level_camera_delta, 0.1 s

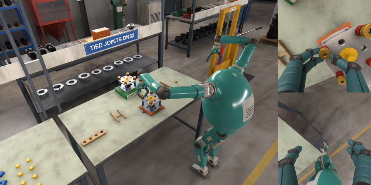R 751 890 1822, 0 100 0, 100 0 -3, 121, tips 0 -70 145, 12 68 146, -12 68 147. L -15 974 1343, -1 100 0, 99 1 12, 15, tips 0 18 145, 12 -19 147, -12 -9 144. Base. Camera 1111, -3 57 82, 100 5 0

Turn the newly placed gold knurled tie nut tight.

R500500501500500500499t500500500i500499500m500500500 L499499503501502500485t500467482i500531485m500513494 B500500500
